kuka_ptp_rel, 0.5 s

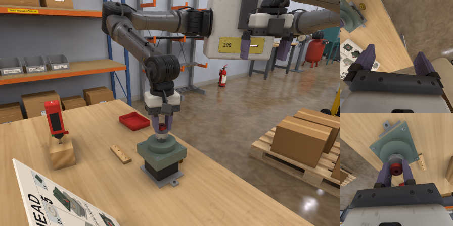R joints 94 55 -115 97 90 -68 -158, 525 -349 182, 0 0 -100, 33 -95 0, 28. L joints 97 6 -84 87 97 -97 82, 490 -69 393, 0 0 -100, 0 100 0, 94. Torso joints 474. Base. Camera 1073 -327 467, -91 0 -41, -1 100 2

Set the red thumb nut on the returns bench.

R: PTP_REL {A1 -0.06, A2 0.00, A3 0.09, A4 -0.02, A5 0.00, A6 -0.06, A7 2.98}
R: GRIP(43.5)
